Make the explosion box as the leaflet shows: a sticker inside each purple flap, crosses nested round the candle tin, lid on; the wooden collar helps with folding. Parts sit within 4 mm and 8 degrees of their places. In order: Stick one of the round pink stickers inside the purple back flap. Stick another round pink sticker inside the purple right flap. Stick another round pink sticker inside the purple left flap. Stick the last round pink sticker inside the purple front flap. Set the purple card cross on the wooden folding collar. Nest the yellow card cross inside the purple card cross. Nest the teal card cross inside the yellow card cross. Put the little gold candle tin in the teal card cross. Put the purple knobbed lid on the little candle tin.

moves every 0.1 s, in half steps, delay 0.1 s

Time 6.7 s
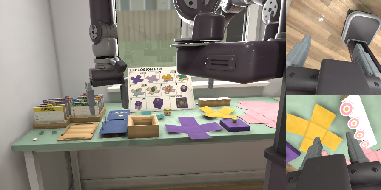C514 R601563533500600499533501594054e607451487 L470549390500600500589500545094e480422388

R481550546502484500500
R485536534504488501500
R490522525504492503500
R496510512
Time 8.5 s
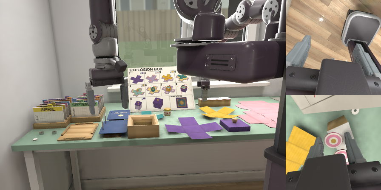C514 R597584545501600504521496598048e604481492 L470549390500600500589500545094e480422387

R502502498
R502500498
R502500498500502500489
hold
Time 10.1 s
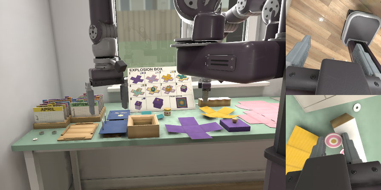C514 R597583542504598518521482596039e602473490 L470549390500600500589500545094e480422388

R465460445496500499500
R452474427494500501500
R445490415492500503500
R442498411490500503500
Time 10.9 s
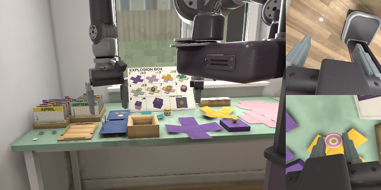C514 R575577510502600509522491597039e587457480 L470549390500600499589500545094e480422388

R442498409492500503500
R442502411490500503500
R445510415490500503500
R455534431
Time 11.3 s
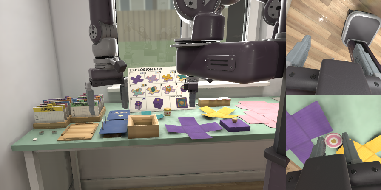C514 R562578491501600503522497598039e577455471 L470549390500600500589500545094e480422388

R469556451496500501500
R484556473
R497542490
R502522498
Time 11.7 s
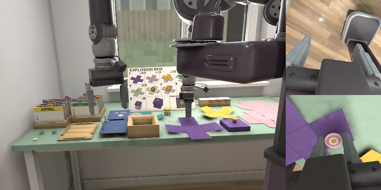C514 R556589482501600500522500598039e569464467 L470549390500600500589500545094e480422388

hold
hold
hold
hold
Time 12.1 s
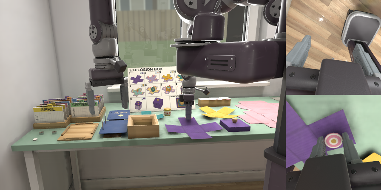C514 R556590482501600500522500598039e569466467 L470549390500600500589500545094e480422388

hold
R502500500
hold
hold
R502498500
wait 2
R500510502
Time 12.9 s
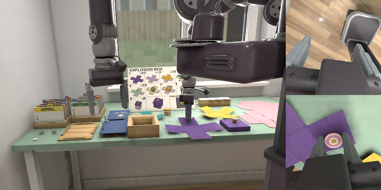C514 R556591482501600500522500598039e569466467 L470549390500600500589500545094e480422388

R495522503
R498526502
R500522500500498502510
R502512498500498502503
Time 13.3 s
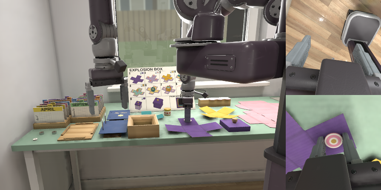C514 R555595483501600500522500598039e568471468 L470549390500600500589500545094e480422388

R502500500502500502506
R502490498
R502484498500500500500
R502482500
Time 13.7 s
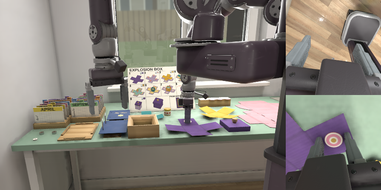C514 R555595483500600500521500598046e568471468 L470549390500600500589500545094e480422388

R502482500
R502488498
hold
hold
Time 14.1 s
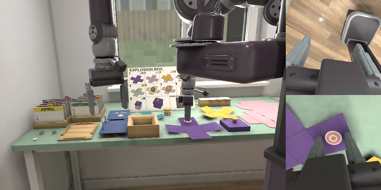C514 R555592483500600500521500598046e568468468 L470549390500600500589500545094e480422388

R502500500500500500469
hold
R502498498
hold
R502500500
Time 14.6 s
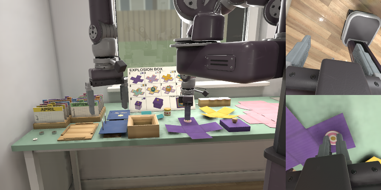C514 R555592483500600500521500598015e568468468 L470549390500600500589500545094e480422388

R502512500
R502522498
R502522498
R502516500
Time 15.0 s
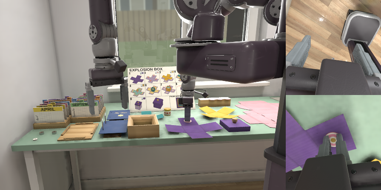C514 R555595483500600500521500598015e568471468 L470549390500600500589500545094e480422388

R502508500
hold
hold
R502490500
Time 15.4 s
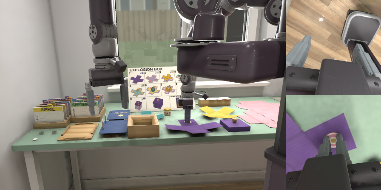C514 R555596483500600500521500598015e568473468 L470549390500600500589500545094e480422388

R504470501
R509442507
R518422515500500500539
R534426533
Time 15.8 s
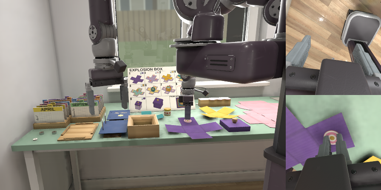C514 R555590484500600500521500598015e569466468 L470549390500600499589500545094e480422388

R549442555
R561468569
R568488576
R570496579
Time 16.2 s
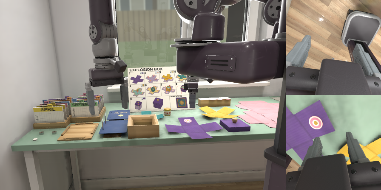C514 R565578494500600500521500598054e579455474 L470549390500600500589500545094e480422388

R570498579
R570498577
R570500577
R570500579
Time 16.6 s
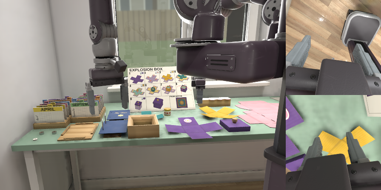C514 R580577512500600499521501598054e591458482 L470549390500600500589500545094e480422387

R570500579
R570500579
R568500578
R566498574
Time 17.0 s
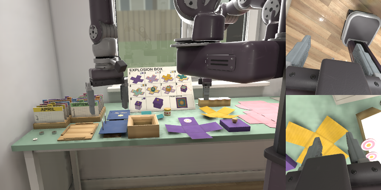C514 R595577529500600499521501598054e603464489 L470549390500600500589500545094e480422387

R561498567
R547500553
R533500537
R518498517
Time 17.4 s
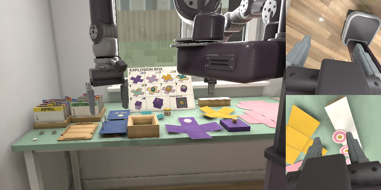C514 R607577544500600499521501598054e611473493 L471549390500600500589500545094e480422387

hold
hold
hold
hold
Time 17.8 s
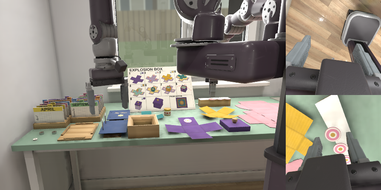C514 R609577546500600500521500598054e612475493 L470549390500600500589500545094e480422387

hold
R500498498
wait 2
R500510498502500500493
R501520496504500499500
R501524496504500499500
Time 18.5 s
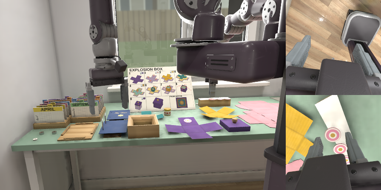C514 R609578546500600500521500598047e612476493 L470549390500600500589500545094e480422387

R500520498504500501500
R500516498504500501500
R501514496
hold
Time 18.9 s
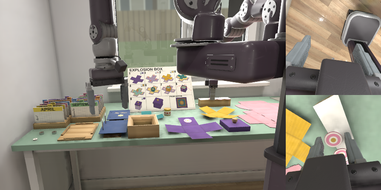C514 R609583546501600503521497598047e612479493 L470549390500600500589500545094e480422387

R502502498
hold
R502502498500500500493
hold
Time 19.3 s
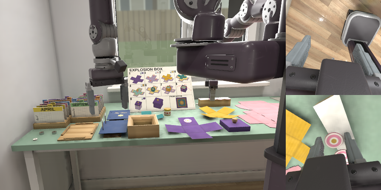C514 R609584546501600504521496598047e612480493 L470549390500600500589500545094e480422388

hold
R500502498498500500496
hold
R501502496500500500496
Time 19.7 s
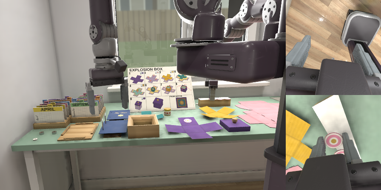C514 R609584546501600504521496598039e612480493 L470549390500600500589500545094e480422388

R501502490
R501502478504500499500
R503506476512500498500
R503510482519500495500
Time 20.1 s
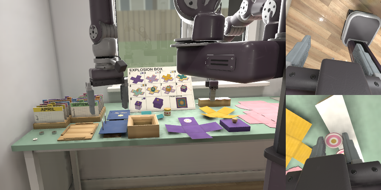C514 R609584544502600508521492597039e612477492 L470549390500600499589500545094e480422388

R499502490517500494500
R499484492506500499500
R495464481
R484456453498500502500
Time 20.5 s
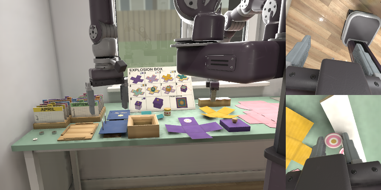C514 R609582542504598518521482596039e610471490 L470549390500600499589500545094e480422388

R472464423494500501500
R465482406492500501500
R464496398492500501500
R462500398492500501500
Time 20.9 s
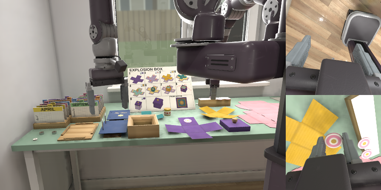C514 R602577525503599515521485597039e606459486 L470549390500600500589500545094e480422387

R462498398492500503500
R463498394492500503500
R463500392492500503500
R463500394492500503500
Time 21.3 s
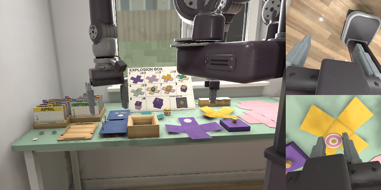C514 R594577503502600510522490597039e600454477 L470549390500600499589500545094e480422388

R463500394492500501500
R464500396492500501500
R465502394492498503500
R465504394491500505500
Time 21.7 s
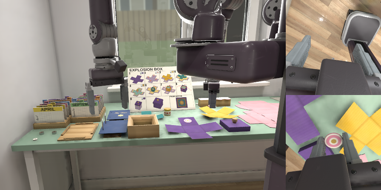C514 R585577481502600505522495597039e593452465 L470549390500600500589500545094e480422388

R469520407493500503500
R478546426494500501500
R487556452
R495550477
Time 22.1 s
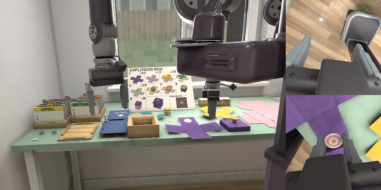C514 R579583462501600500522500598039e585456455 L470549390500600500589500545094e480422388

R501534492
R502514498
R502502498
hold
